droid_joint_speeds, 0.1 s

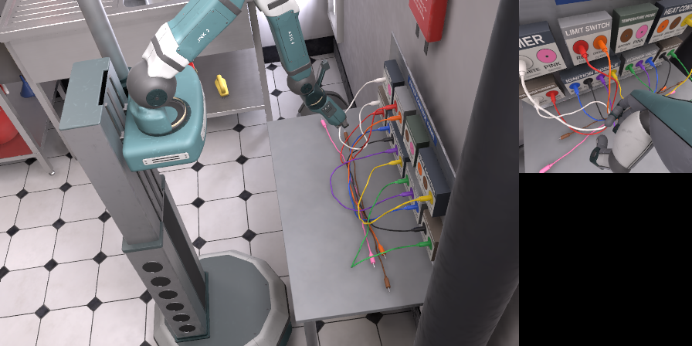R joints -15 48 123 -15 77, 508 158 230, 5 62 -78, 60 -65 -48, 9, tips 18 30 106, 18 64 108, 6 43 74. Torso joints 900. Camera 326 -975 1359, -4 64 -76, 99 -9 -13

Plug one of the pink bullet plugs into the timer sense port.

[-0.33, 0.48, -0.15, -0.61, -0.73, 0.90, 0.000, 0.000, 0.000, 0.000, 0.000, 0.000, 0.000, 0.000, 0.000, 0.000]
